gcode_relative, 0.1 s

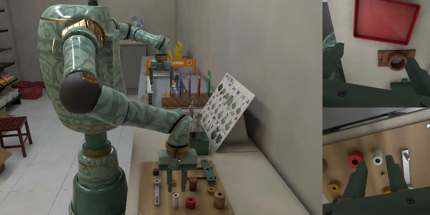R 321 -423 911, 0 0 -100, -100 0 0, 30. L 308 332 1040, 0 0 -100, 97 -26 0, 98. Base. Camera 242 -1132 1431, 4 94 -34, 100 -4 0

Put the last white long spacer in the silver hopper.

T1 G91 G1 X0.1 Y3.9 Z-8.2
